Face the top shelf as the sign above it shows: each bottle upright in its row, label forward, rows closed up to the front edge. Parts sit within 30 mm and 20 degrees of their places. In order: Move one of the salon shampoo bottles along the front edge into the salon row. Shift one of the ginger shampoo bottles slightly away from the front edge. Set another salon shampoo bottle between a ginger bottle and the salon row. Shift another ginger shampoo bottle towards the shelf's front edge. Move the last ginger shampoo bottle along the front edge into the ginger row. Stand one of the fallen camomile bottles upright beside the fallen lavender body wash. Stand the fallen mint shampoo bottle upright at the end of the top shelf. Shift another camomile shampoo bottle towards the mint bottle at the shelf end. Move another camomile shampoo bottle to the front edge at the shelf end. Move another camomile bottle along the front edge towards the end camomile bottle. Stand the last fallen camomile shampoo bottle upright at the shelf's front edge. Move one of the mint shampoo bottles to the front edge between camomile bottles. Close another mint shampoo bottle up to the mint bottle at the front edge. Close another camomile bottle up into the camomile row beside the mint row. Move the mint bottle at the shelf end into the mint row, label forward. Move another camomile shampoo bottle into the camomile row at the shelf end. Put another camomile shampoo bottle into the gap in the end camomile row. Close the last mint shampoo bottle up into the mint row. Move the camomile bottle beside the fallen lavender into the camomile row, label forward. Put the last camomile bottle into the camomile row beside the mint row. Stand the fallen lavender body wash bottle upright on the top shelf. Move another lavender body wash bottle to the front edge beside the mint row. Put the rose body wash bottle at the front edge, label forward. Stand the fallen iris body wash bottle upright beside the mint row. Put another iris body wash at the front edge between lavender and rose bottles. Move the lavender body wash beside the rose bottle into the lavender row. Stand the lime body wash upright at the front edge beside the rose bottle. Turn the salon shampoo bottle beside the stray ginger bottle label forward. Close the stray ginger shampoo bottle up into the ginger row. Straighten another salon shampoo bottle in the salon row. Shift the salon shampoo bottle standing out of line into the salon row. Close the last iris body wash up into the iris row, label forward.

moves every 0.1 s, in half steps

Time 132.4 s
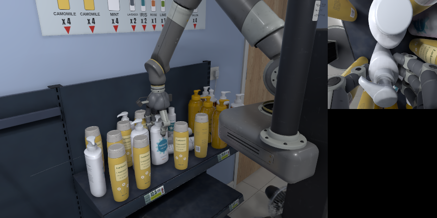C519 R494605486500600500454500589052t500464675i530530676m500539678r470535677e538458445

hold
R500498500i500490498m500477495r500483496
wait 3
R500492500
R500484500
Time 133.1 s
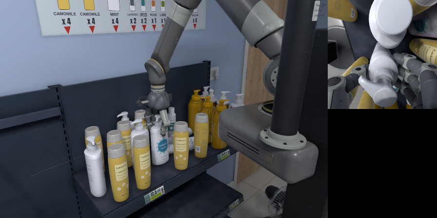C519 R494605486500600500454500589051t500464675i530529677m500539678r470534677e538457445

R500474500
R500470500
R502474499
hold
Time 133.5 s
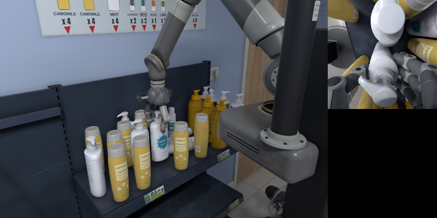C519 R494600486500600500454500589051t500464675i530529677m500539678r470534677e540455443

hold
hold
R507484492500494500500
R514470483500488500500
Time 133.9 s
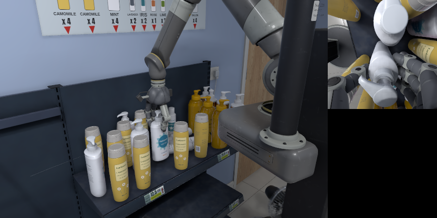C519 R495598485500600500451500587051t500464675i530529677m500539678r470534677e541454442

R514452469500478500500
R508440455500470500500
R495444441500476500500
R489464428500490500500
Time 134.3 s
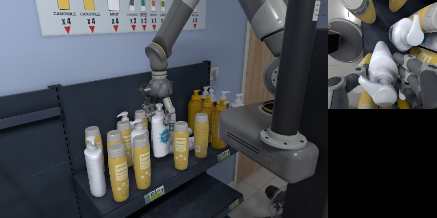C519 R495588474500600501437499578051t500464675i530529677m500539678r470534677e549447434

R493504424500506500500
R505544429498520501500
R518566448498528501500
R524568467500528500500
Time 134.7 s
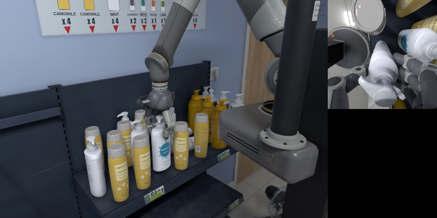C519 R497599460499600500450499586051t500464675i530529677m500539678r470534678e545447430

R520552482500518500500
R510534493t500521494i500493498m500483496r500488497
R502514499t500507498i500498499m500494499r500496499
Rt500499500i500501500m500501500r500501500
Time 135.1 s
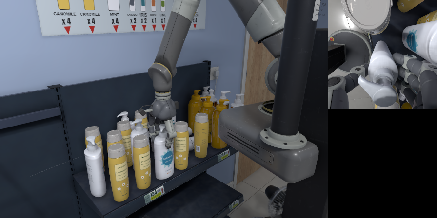C519 R499605459499600501454499589053t500463675i530529677m500539678r470534677e540450432

Rt500498500i500502500m500502500r500502500
R501500502t500498500i500504500m500503500r500504500
Rt500497500i500505500m500504500r500504500
Rt500491500i500514501m500509500r500509500
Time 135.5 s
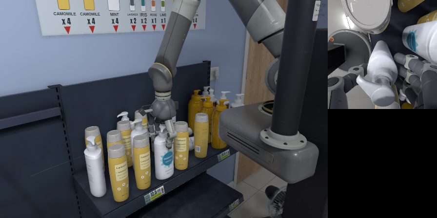C519 R499605459499600501454499589061t500459675i530534677m500543678r470539678e540450432

Rt500490500m500505500
Rt500493501m500502500
Rt500497500i500504500
hold
Rt500501500
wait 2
R498500501
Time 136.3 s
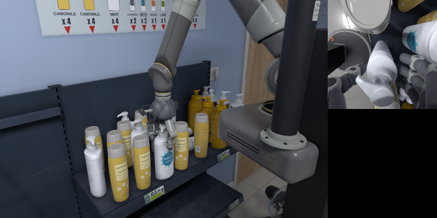C519 R499605459499600501454499589072t500452676i530545678m500547678r470545678e540450432

hold
hold
hold
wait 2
R502484499500502500500
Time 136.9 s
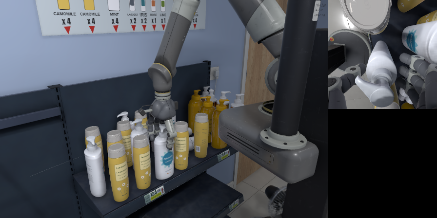C519 R499605459499600501454499589072t500452676i530545678m500547678r470545678e540450432

R502468499
R504448498498504501500
R505436497497510499500
R498428501497516499500
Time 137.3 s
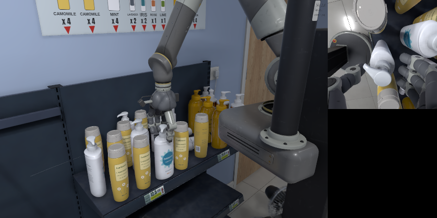C519 R499595459499600500458500591072t500452676i530545678m500547678r470545678e548445428

R488428503497520499500
R474438514497528499500
R457452526499538498500t500504500i500496500m500496499r500496500
R436470543504552500500t500505500i500495500m500489499
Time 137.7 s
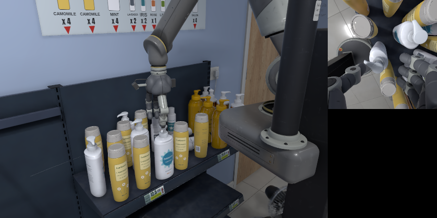C519 R494581462499600499479501598070t500452676i530545678m500546678r470545678e552442423

R421486554509562500500t500505500m500495500r500495500
R424502550508556498500t500505500i500495500m500495500r500495500
R437512540506546499500t500505500i500495500m500497500
R457514526504532500500t500505500r500496500
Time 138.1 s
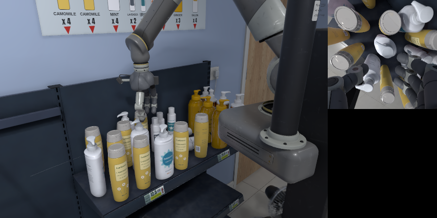C519 R478580472501600504521496598057t500458676i530539678m500538678r470539678e539448425

R474512514504518500500t500506499m500497500
R489506505503508501500t500502500m500499500
R498502501t500506499i500497500m500497500r500497500
Rt500500501i500499500m500500501r500499500
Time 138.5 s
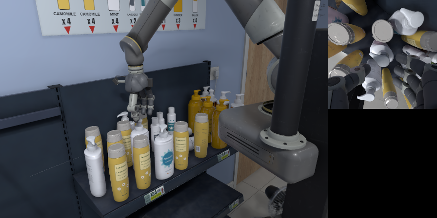C519 R474582474502600505530494595050t500463675i530536678m500536678r470536678e536451425

Rt500499500
R500506500m500501500
R501532502
R502560504t500504500i500496500m500495499r500497500
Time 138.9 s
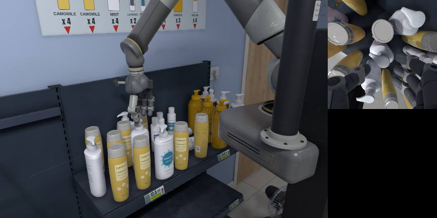C519 R475585474501600506529494595051t500462676i530536678m500536678r470535678e534452426

R502564504t500511500i500488500m500488500r500489500
R502552504t500511500m500488500r500489500
R503526501500500500500t500512500i500488500m500488500r500489500
R501508497t500512500i500488500m500488500r500489500
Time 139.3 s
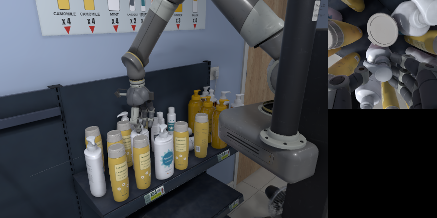C519 R475596475502600505529494595029t500472676i530524678m500525678r470525678e529457429

Rt500505500i500489500m500501500r500489500
R498500496t500509497i500498499m500494498r500498499
Rt500519492i500495496m500487495r500496497
Rt500527487i500489494m500480493r500493495
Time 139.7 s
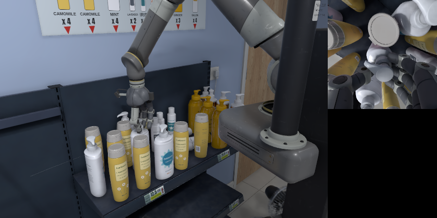C519 R475596475502600506529494595026t500477676i530519678m500525679r470517677e529457429

R499500498t500520491i500491496m500483494r500495498
Rt500518493i500490497m500482495
hold
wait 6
R500498500
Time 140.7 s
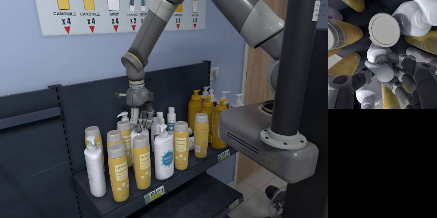C519 R474596474502600506529494595024t500478675i530519677m500526679r470512675e529457429

R500492500
R500484500
R500474500t500520491i500489496m500480493r500498499
R502468499t500523490i500487495m500478492r500496499
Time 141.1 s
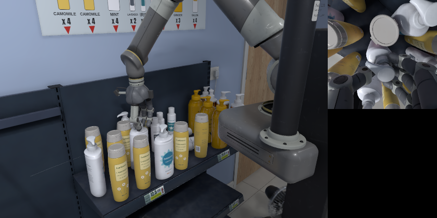C519 R474593474502600505529494596024t500478675i530519678m500526679r470511674e530456428

R502474499t500525488i500485494m500476491r500495498
hold
R500494500t500525489m500475491
Ri500484494r500499500
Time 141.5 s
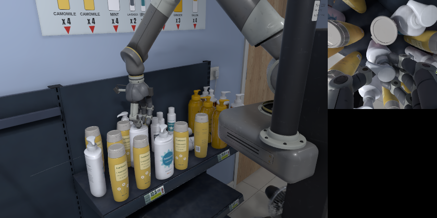C519 R474591474502600505529494596023t500479675i530519678m500526679r470507673e531454427

hold
hold
hold
R504494498
R515490495
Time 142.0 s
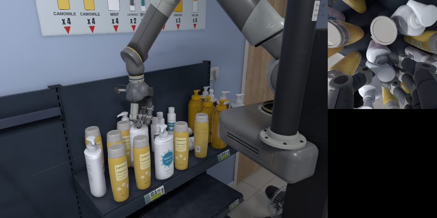C519 R475591474502600505529494596023t500479675i530519678m500526679r470507673e531454427

R530486493501502502500
R551490487506506499500
R564500481511508495500
R555512481507506497500
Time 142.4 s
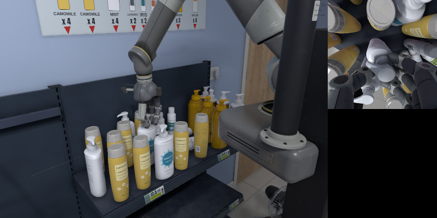C519 R485590472503599510532490594023t500479675i530519678m500526679r470507673e536450423

R538518487
R521520497500502500500
R509524500t500519492i500488496m500480493
R502514499t500506498i500496499m500493498
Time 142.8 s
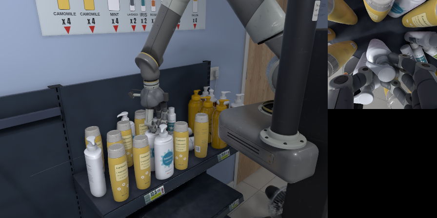C519 R490596470504599510534489593023t500479675i530519678m500526679r470507673e535450423

Rt500499500i500501500m500501500r500501500
R503500503t500498500i500502500m500502500r500502500
Rt500497500i500503500m500503500r500504501
R503502503t500497500i500504500m500504500r500505501
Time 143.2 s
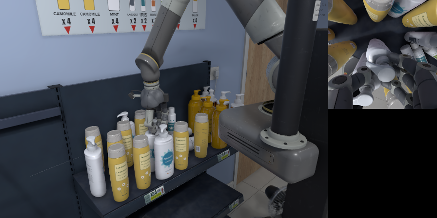C519 R490596471504599510534489593029t500476675i530522678m500528679r470508673e535450423

Rt500487500i500514500m500510499r500520503
Rt500485500i500515500m500505499r500521504
Rt500490500i500509500r500518503
Rt500497501i500502500r500510502
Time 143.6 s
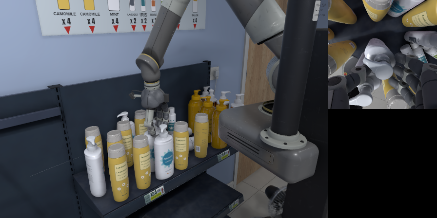C519 R491596471504599510534489593048t500463675i530535678m500535679r470529677e535451423

hold
hold
Rt500501500
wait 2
R498484501t500492500i500507500m500507500r500509501
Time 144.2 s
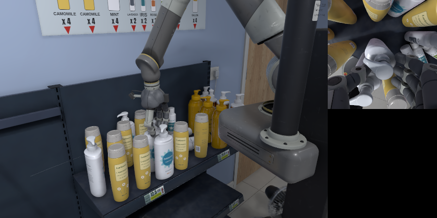C519 R491596471504599510534489593048t500464676i530535678m500535678r470533678e535451423

R496468500t500487500i500512500m500512500r500514501
R492452502500496500500r500512500
R485442505501492497500
R467444500499488498500
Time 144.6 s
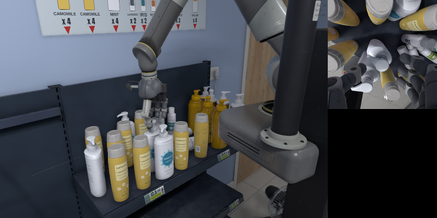C519 R488585471504599511530488595071t500452676i530546678m500546678r470546678e540447421

R448456489497486499500
R427474474496484500500
R406492459494482501500
R399510452492482502500
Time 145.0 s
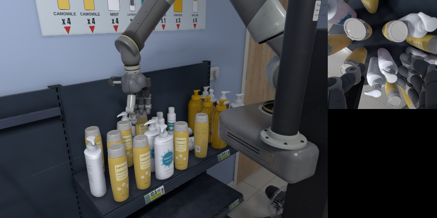C519 R470580464503600508518492598072t500451676i530546678m500546678r470547678e536449420

R402520450490484502500
R415520455491486504500
R433516465493488503500
R453512475495492503500
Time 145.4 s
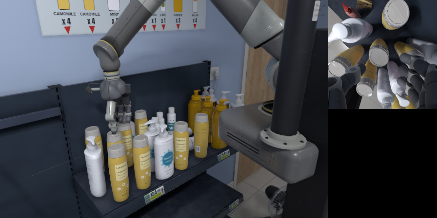C519 R453584455501600502508498600072t500451676i530546678m500546678r470547678e526457422

R471508485497494503500
R488504492
hold
hold
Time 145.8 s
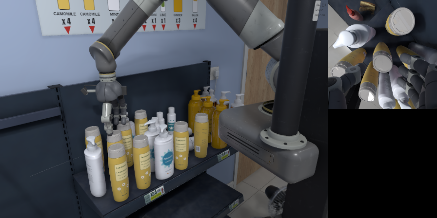C519 R450585454500600501506499600072t500451676i530546678m500546678r470547678e524459422

R501528502
R498554501t500504500i500496500m500496500r500496500
R498556501t500512500i500488500m500488500r500488500
R501542502t500512500i500488500m500488500r500488500
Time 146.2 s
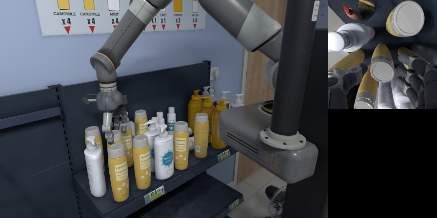C519 R450595454500600501506499600059t500457676i530539678m500540679r470540678e520463423

R502522499t500512500i500488500m500487500r500488500
Rt500513500i500489500m500488500r500488500
R501500497t500510498i500496499m500494499r500496499
R501500497t500520493i500494497m500488496r500494497
